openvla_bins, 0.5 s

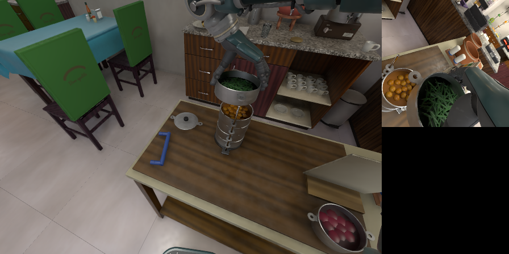R 134 -124 446, -1 76 65, 100 0 1, 96, tips 16 -23 118, 23 112 121, 4 110 125, -12 106 121, -28 103 103. Base. Head 7 49. Camera 602, 0 -66 -75

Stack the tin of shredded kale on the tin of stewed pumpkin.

157 105 168 129 154 156 255 128 128 128 127 127 128 128 128 128 128 127 129 128 128 128 128 128 128 128 128
